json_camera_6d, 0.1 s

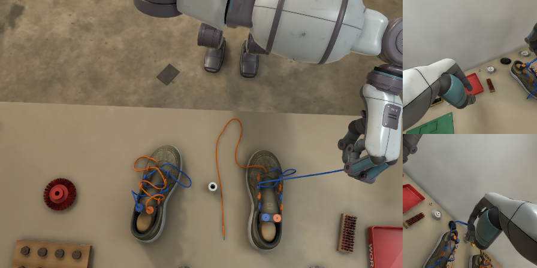R 284 61 718, -34 53 77, 0 82 -57, 0, tips 24 49 133, 29 65 136, 9 56 79. L 526 74 740, -25 22 94, 7 -97 24, 3, tips 21 -41 153, 24 -75 155, 9 -54 93. Base. Camera 1023, -1 -27 -96
{"right": {"position": [0.284, 0.061, 0.718], "rotation": [0.939, 0.192, 0.284, 0.003, 0.823, -0.568], "gripper": 0.000, "thumb": [0.024, 0.049, 0.133], "index": [0.029, 0.065, 0.136], "middle": [0.009, 0.056, 0.079]}, "left": {"position": [0.526, 0.074, 0.740], "rotation": [-0.965, -0.127, -0.230, 0.070, -0.968, 0.242], "gripper": 0.003, "thumb": [0.021, -0.041, 0.153], "index": [0.024, -0.075, 0.155], "middle": [0.009, -0.054, 0.093]}, "base": [0.000, 0.000, 0.000]}

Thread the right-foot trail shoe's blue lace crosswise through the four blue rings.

{"right": {"position": [0.304, 0.100, 0.756], "rotation": [0.968, 0.165, 0.191, -0.014, 0.792, -0.610], "gripper": 0.000, "thumb": [0.026, 0.058, 0.128], "index": [0.030, 0.057, 0.131], "middle": [0.009, 0.056, 0.078]}, "left": {"position": [0.530, 0.085, 0.745], "rotation": [-0.967, -0.108, -0.230, 0.068, -0.982, 0.174], "gripper": 0.003, "thumb": [0.021, -0.041, 0.153], "index": [0.024, -0.076, 0.155], "middle": [0.009, -0.054, 0.093]}, "base": [0.000, 0.000, 0.000]}
